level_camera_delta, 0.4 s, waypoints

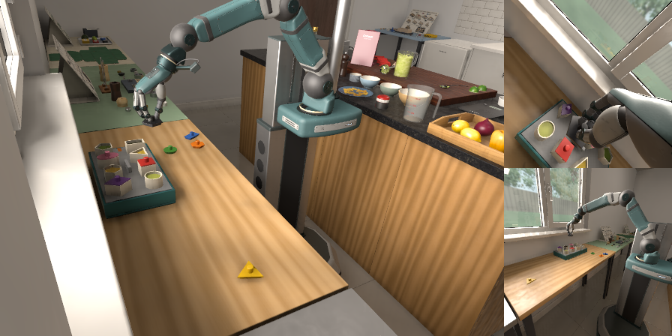R -266 388 986, 0 100 0, -83 -1 -56, 8, tips 15 35 125, 25 57 126, 7 58 125. Base. Camera 643, 3 48 88, 100 -5 0

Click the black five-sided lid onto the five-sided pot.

R501500499501500499492t501509497i499495499m500497499 B384500501
